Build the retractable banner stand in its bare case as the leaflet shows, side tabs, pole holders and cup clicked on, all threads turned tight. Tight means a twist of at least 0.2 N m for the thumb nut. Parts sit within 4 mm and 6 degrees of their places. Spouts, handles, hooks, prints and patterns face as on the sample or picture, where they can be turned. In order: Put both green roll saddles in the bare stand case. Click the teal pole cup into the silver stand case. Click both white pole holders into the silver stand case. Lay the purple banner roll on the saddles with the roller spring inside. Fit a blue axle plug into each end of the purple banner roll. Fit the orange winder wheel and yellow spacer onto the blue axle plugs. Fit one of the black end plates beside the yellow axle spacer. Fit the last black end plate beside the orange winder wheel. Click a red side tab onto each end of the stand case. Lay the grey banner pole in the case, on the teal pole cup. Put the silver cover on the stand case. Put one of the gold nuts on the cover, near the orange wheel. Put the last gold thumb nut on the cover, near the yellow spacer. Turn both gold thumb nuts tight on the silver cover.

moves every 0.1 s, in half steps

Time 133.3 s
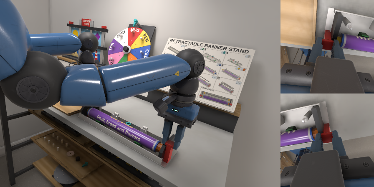C519 R526570348503600501582499442025e453524316 L448570403501600500582500442025e373517376

R499502498500500500500 L500502500500500500500
R499500498 L500500500
R500494500 L499496498
R500478500 L499480498
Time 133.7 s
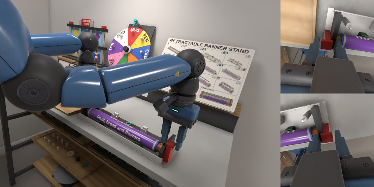C519 R526570348502600501582499442035e452524316 L448570403501600500582500442035e373518376

R494464502500502500495 L497464502500502500492
R468470517502510499500 L484468519500512500500
R439484536503520500500 L470482537500522500500
R419494546503528500500 L459494548500528500500
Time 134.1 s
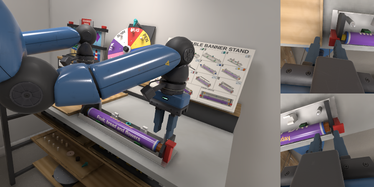C519 R518563353503600502575499434030e449526316 L444564408501600500574499433027e371518378

R409500551504532499500 L454498555501530502500
R406502551504532499500 L454500555501532502500
R407502550504532502500 L455500554500534500500
R409502551504532502500 L455500554500534500500
